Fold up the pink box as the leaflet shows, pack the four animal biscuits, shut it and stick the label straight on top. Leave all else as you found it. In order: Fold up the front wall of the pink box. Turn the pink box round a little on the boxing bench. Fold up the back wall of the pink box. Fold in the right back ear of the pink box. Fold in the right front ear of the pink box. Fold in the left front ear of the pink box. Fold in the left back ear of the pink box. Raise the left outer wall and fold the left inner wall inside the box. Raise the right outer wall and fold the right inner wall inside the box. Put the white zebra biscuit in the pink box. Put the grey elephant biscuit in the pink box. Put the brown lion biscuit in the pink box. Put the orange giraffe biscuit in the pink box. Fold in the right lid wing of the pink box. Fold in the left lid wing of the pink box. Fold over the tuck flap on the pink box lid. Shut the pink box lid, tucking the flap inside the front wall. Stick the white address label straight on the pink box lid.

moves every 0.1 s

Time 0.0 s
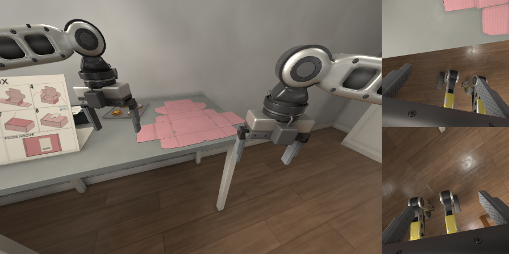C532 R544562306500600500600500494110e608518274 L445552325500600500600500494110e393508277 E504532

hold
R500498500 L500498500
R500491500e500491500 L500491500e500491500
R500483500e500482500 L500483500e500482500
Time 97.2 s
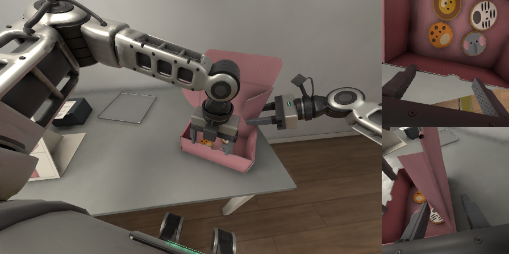C548 R548575330420550533537499593040e620549246 L514584304500600500592500462096e445514317 E515548

R497501501500501500460
R500501501500500500482
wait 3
R500501500499501501497
hold
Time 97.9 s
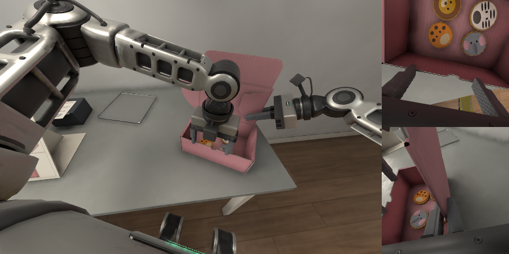C548 R548575330420550533537500593008e620549246 L514584304500600500592500462096e445514317 E515548

hold
R500501501500501500500
R502501500500501500540 L499507499
R509500495500501500540 L499499499
R520499488500501500537 L498489501499500500460
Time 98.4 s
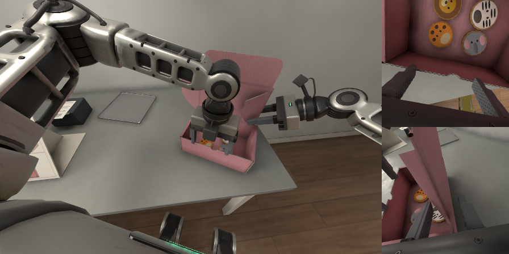C548 R550575329420550533538500593049e620549244 L514583303500600500592500462096e445514317 E515548

R533495482e512491474 L490477510500500500460
R538492477500500500540e513488469 L480474520501501499460
R526493472500500500540e511489468 L473483529505509492460
R508496467499500500516e509489468 L468493534510517485464
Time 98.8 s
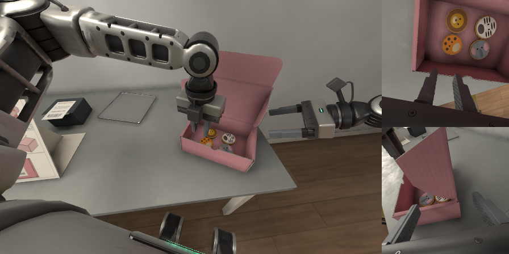C548 R562573318420550533538500592090e625545232 L505575313508600504588495453020e432511315 E515548

R498498465496502499500 L465498535514522480500
R497498465491505498500 L465499535515524479500
R495498466481510495500 L466499535514525479500
R490499470474515492500 L467500535514525479500
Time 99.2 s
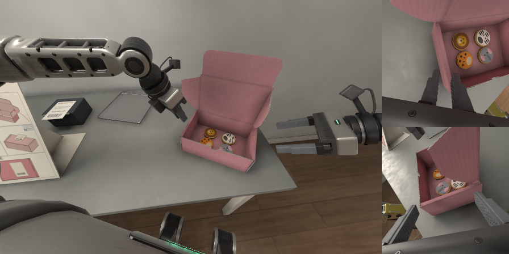C548 R561572303427561531549515586096e628539220 L490574328542589515563484424020e401521302 E515548

R482501479473518491500 L472500536514523480500
R476502489475518492500 L478500536513521482500
R473503495477519492500 L488501537513521482500
R471504497477521491500 L500502541514522482500
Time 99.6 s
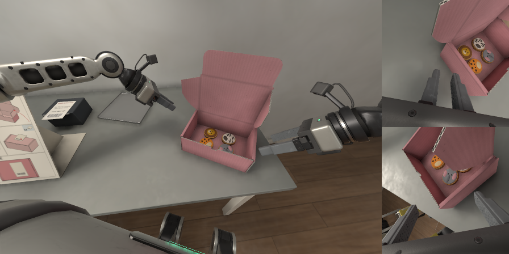C548 R552572298442578524569532564096e627537228 L483574341567573514535485407020e388530290 E515548

R468504497478524489500 L509502544514521481500e516529516
R467505498478526488500e481492560 L516503544513520482500
R466505498480528487500 L517504540511516485500
R466505499481530486500 L515502533507509492500
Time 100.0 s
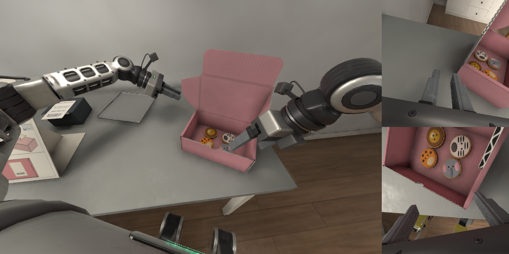C548 R536574297468594514594530517096e619534253 L489575361586550503504499400020e398541299 E515548

R466507500483531485500 L510501522
R467510505486531484500 L505500510
R471512508489528485500 L501500503
R478512508492523488500
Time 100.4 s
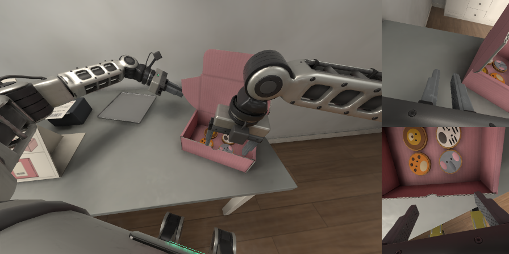C548 R524578299492600504597509476096e598529277 L491575365587550502503500400020e404543304 E515548

R487509506495516492500
R494504503498507496500
hold
hold
